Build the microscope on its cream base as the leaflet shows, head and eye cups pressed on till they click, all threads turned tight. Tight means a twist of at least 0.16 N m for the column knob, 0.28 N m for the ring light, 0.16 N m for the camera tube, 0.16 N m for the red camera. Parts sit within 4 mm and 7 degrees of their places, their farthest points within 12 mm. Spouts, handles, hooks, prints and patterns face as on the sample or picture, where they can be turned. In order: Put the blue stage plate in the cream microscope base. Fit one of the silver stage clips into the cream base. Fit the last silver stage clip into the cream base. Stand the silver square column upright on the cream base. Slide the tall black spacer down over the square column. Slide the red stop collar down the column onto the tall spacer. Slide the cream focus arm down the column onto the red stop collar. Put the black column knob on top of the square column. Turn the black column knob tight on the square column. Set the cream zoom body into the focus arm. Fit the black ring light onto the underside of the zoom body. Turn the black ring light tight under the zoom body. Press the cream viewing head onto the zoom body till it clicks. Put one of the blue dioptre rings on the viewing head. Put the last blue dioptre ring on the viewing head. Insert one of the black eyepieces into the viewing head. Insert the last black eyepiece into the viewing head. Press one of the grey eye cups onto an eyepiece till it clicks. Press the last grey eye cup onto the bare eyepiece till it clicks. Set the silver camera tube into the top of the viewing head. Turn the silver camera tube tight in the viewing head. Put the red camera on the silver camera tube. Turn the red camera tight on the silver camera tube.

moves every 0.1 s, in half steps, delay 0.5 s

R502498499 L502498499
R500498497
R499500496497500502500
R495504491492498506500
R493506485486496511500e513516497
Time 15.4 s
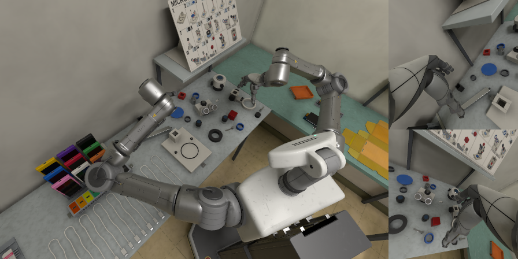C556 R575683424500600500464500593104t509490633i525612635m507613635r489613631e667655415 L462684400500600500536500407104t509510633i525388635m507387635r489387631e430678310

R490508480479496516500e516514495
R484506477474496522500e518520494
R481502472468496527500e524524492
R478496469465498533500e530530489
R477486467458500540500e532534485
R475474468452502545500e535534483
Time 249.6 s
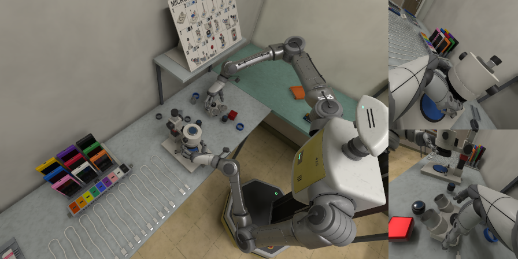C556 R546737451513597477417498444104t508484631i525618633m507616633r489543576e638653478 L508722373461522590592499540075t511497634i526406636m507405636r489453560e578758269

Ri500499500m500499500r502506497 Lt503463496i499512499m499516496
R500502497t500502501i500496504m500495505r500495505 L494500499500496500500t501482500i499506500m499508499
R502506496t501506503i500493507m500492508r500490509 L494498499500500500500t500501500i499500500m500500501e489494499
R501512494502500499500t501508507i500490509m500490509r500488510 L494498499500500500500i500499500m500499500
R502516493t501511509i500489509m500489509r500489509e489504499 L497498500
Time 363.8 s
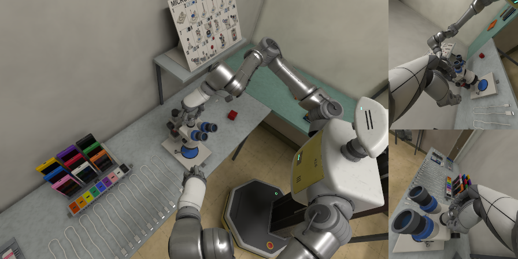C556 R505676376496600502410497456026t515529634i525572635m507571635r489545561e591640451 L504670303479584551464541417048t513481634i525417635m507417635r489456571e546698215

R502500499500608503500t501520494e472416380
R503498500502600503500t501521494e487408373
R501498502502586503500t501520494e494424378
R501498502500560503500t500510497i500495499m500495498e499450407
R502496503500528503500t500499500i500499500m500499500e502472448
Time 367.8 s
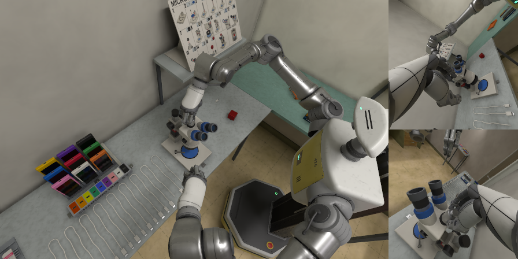C556 R505676376497600502441499419026t515529634i526572635m506571635r489544563e590635448 L504670303479584551464541417048t513481634i525417635m507417635r489456571e546698215

R502498499498606504500t501520494
R500498500498606504500t501520494e454466409
R501498502500606503500t501521494
R501498502500606503500t501521494
R501498502500600503500t501521494e452492396
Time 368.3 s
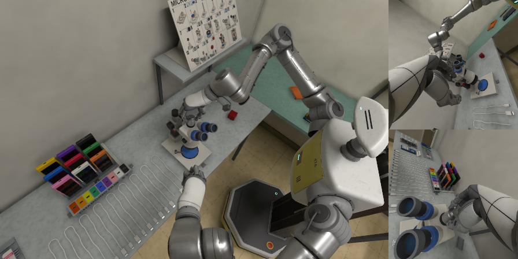C556 R506676376495600502400495501026t515529634i526572635m506571635r489547560e595621444 L504670303479584551464541416048t513481634i525417635m507417635r489456571e546698215

R501498502501588502500t501521494e464490401
R501498502501568502500t501514496i499494498m500494498e477486412
R501496502503536500500t500503500i500499500m500499500
R502496503503504500500t500499500i500501500m500501500
R502498503502468499500
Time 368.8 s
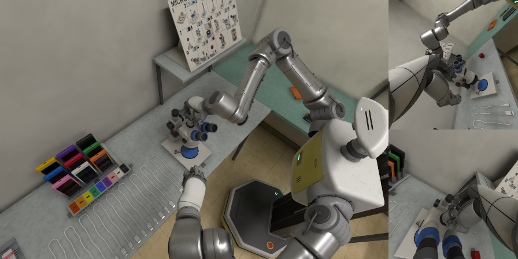C556 R506676376496600503445495583026t515529634i526571635m506571635r489547560e583613422 L504670303479584551464541416048t513481634i525417635m507417635r489456571e546698215

R504498502502438499500i500501500m500501500e521494550
R505498504502416499500t500500499i500501500m500501500
R505498504503402498500t500497500i500504500m500504500
R504498502503396498500t499495500i500505500m500506500r500498504e540522600
R502500503502394496500i500505500r500497507
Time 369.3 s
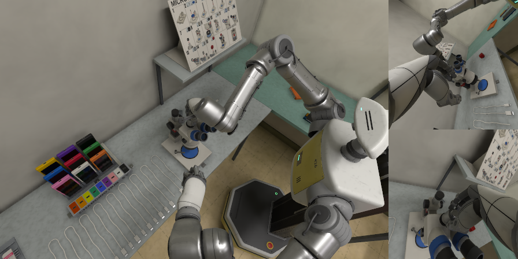C556 R505676376496600505477494597029t515527634i526572635m506572635r489547560e579610406 L504670303479584551464541416048t513481634i525417635m507417635r489456571e545698215

R504498502500394497500t500498500r500497507e541538592
R504498502500394497500r500499506
R504496502500394497500m501501500r500499504
R501498504500396497500r500500503
R500498503499400498500r500500502
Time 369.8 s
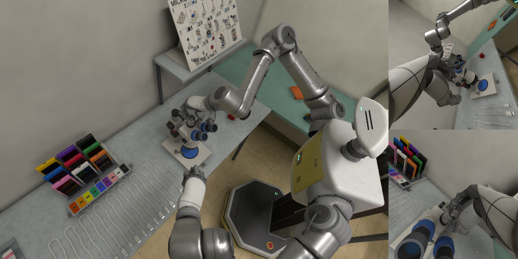C556 R505676376495600505412494547038t514523634i526577635m506577635r489546562e588611427 L504670303479584551464541417048t513481634i525417635m507417635r489456571e546698215

R500496503499402498500e473572521
R500496503500400497500
R501500502502398496500
R503498500502394496500
R504498499502396496500t500502500m500498500
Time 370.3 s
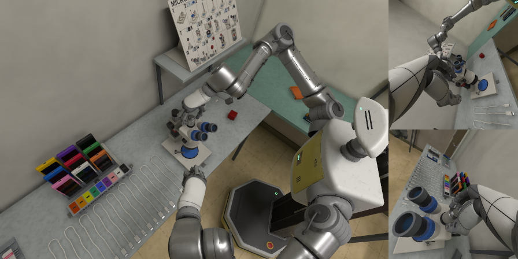C556 R506676376496600503412498453041t514522634i526579635m507579635r489543570e596621446 L504670303479584551464541416048t513481634i525417635m507417635r489456571e546698215

R503498498499408496500t501505500i499496500m500495500e432530419
R504498499499426496500t501508500i499492500m500492500
R507498499500456497500t502510500i500490500m500490500
Rt500502500i500501500m500499500
R504498502502498499500t501509497i499499499m499498498r500500498
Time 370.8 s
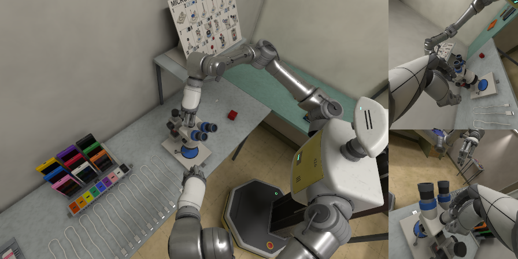C556 R505676377496600501486500401041t514522634i526579635m507580635r489544571e585639444 L504670303479584551464541416048t513481634i525417635m507417635r489456571e546698215

Rt501518495i499495498m499494497r500500497
Rt502520494i499492498m499491496r500500497
Rt501519495i499490498m500490497r500500497
Rt501519495m500490497r500500497
R506496501500516500500t501519495r500500497
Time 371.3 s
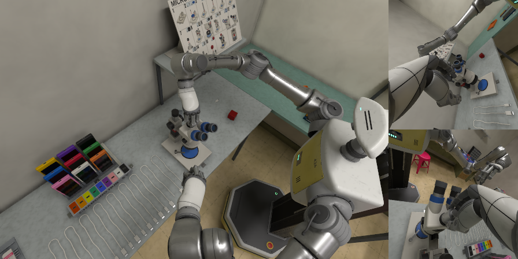C556 R505676376498600499530500404030t515527634i526574635m507573636r489544571e574643431 L504670303479584551464541416048t513481634i525417635m507417635r489456571e546698215

R506498501498542501500t501520494r500500497
R504498502498570504500t501520494i499492498r500501497e548486564
R504498502498592504500t501520494r500501497
R506498501497602502500t501520494r500501497
R504498502495604504500t501520494r500501498e567440544
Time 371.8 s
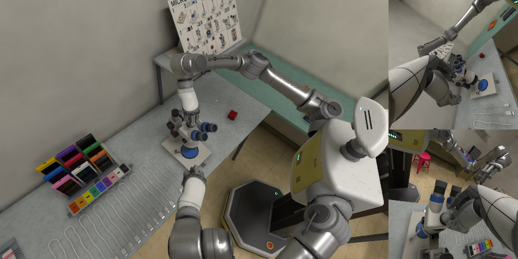C556 R505676376498600500528500404027t515529634i525572635m506572635r489544566e574643431 L504670303479584551464541416048t513481634i525417635m507417635r489456571e546698215

R504498502495602506500t501520494
R506498501496598505500t501520494r500502499
R504498499496598505500t501520494
R503498500496602505500t501520494
R503498500498604504500t501520494
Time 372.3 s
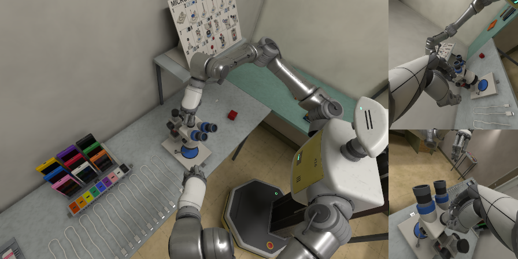C556 R505676376497600501464500407026t515529634i526572635m507572635r489545562e587637446 L504670303479584551464541417048t513481634i525417635m507417635r489456571e546698215

R502498499498606504500t500520494
R502498499498606504500t500520494e459462418
R501498502498606504500t500520494
R501498502500606503500t500520494
R501498502500606503500t500520494e450482390
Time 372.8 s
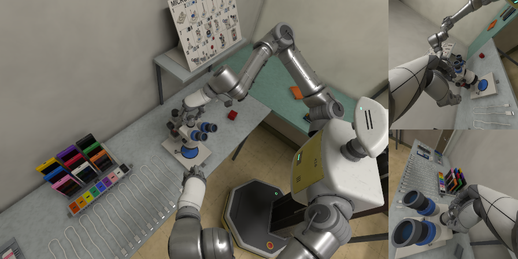C556 R506676376495600502401496484026t515530634i526572635m506572635r489547560e596621446 L504670303479584551464541416048t513481634i525417635m507417635r489456571e546698215

R501498502501600502500t500520494
R501498502501586502500t500520494m500492497
R501498502501564502500t500512497i499495499m500495498e474500424
R502496503500534500500t500502500i500499500m500499500
R502496503502500499500t500499500i500501500m500501500
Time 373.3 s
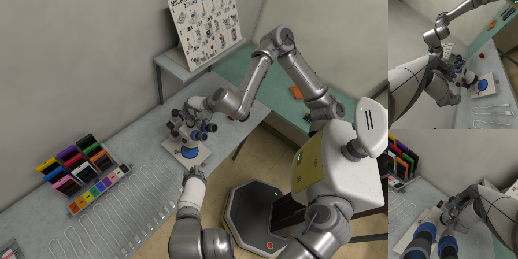C556 R506676376495600503431495573026t515529634i526572635m506571635r489547560e587612425 L504670303479584551464541416048t513481634i525417635m507417635r489456571e546698215

R502498503502464499500
R502500503502436499500i500501500m500501500e523496553
R505500504503414498500t500500499i500502500m500501500
R505498504503400498500t500497500i500505500m500504500
R505498504500394497500t499495500m500506500r500498504e540522603
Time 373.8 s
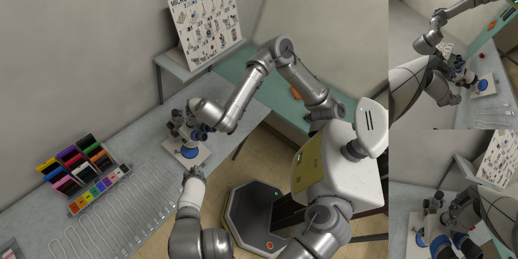C556 R505676376497600505481495598028t515528634i526573635m506572635r489547560e580610406 L504670303479584551464541416048t513481634i525417635m507417635r489456571e545698215

R504498502500394497500t499496500r500499505
R504498502502396499500i500502500r500499506
R502498503502394499500r500499506e533542578
R502498503500394497500r500499505
R502496503500396497500r500498504
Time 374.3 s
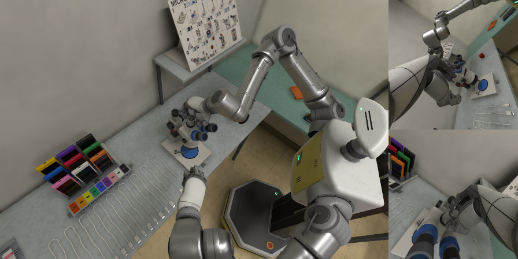C556 R505676376495600505421493561035t514525634i526576635m506575635r489547560e586610422 L504670303479584551464541417048t513481634i525417635m507417635r489456571e545698215

R501496502500400497500e492556532
R500498503500404497500e469578519
R500500503500400497500
R501498502500396497500
R503496500502394496500
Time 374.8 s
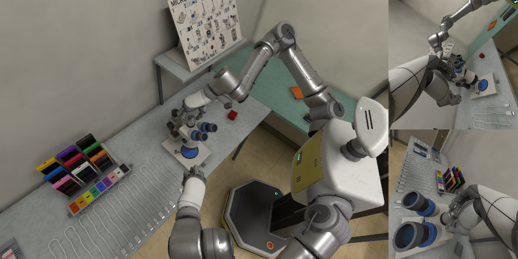C556 R506676376496600503405497468041t514522634i526579635m506579635r489545569e596618444 L504670303479584551464541417048t513481634i525417635m507417635r489456571e546698215

R504498499501398494500t500501500i500499500m500498500
R506500498501410494500t501505500i500495500m500495500e432528419
R506498498502428496500t501508500i500492500m500491500
R506496501500460497500t502510500i500490500m500490500
R506498501t501508500i500496500m500495500
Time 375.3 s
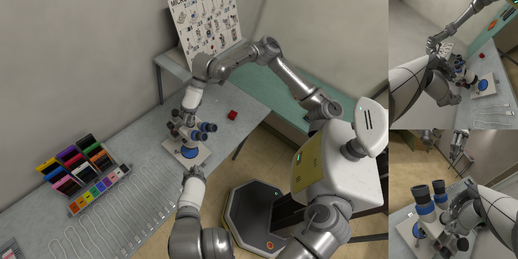C556 R505676377495600501469500405041t514522634i526579635m506579635r489543571e588636447 L504670303479584551464541416048t513481634i525417635m507417635r489456571e546698215

Rt499500500i499500500m500500499
Rt500508498i499497499m500496498r500500499
R504500502500506500500t501516495i499492497m500492496r500500497
R503498500500530500500t502520494i499490497m500490496
R504498502500558503500t501520494r500500497
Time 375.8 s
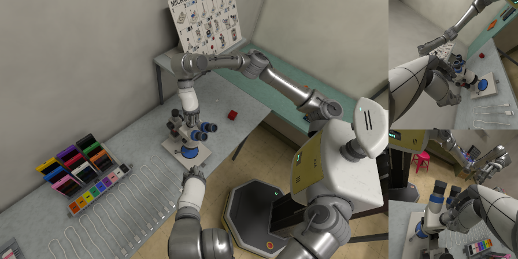C556 R505676376498600500529500404028t515527634i526572636m506571636r489543571e574643431 L504670303479584551464541416048t513481634i525417635m507417635r489456571e546698215

R505498504498584504500t502520495i498490498m500489497r500500497e558476571
R505498504495600504500t501520495r500500497
R504498502495604504500t501520494r500500497
R504500502496602505500t501520494r500501497e561434529
R504500499496600505500t501520494m499489496r500501497
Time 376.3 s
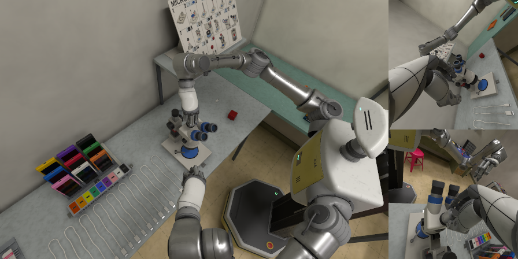C556 R505676376498600501514501401027t515528634i526572635m507571635r489543568e576643433 L504670303479584551464541417048t513481634i525417635m507417635r489456571e546698215

R504500499496598505500t501520494
R504500499495598504500t502521494r500501498
R503500500498602504500t501521494m500490496
R503500500498606504500t501521494r500501499e472460441
R503498500498606504500t501521494r500502499
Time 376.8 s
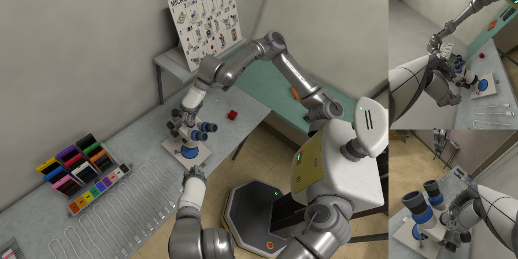C556 R505676376496600501437499422026t515529634i526572635m507571635r489544564e592630448 L504670303479584551464541417048t513481634i525417635m507417635r489456571e546698215

R503498500498606504500t501521494
R502500499500606503500t501521494e452470396
R500498500500606503500t501521494
R501498502501604502500t501521494
R501498502501592502500t501521494e457500402
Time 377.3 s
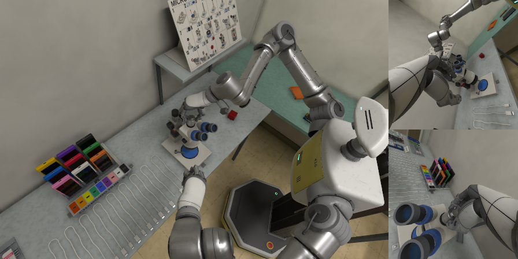C556 R506676376495600502401495515026t515529634i525572635m507571635r489545561e594617441 L504670303479584551464541416048t513481634i525417635m507417635r489456571e546698215

R503498500501576502500t501517495i499492498m500492497
R504498502500546500500t500507499i500497499m500497499
R504496502500514500500t500499500i500501500m500501500
R504498502502478499500
R504500502503446498500i500501500m500501500
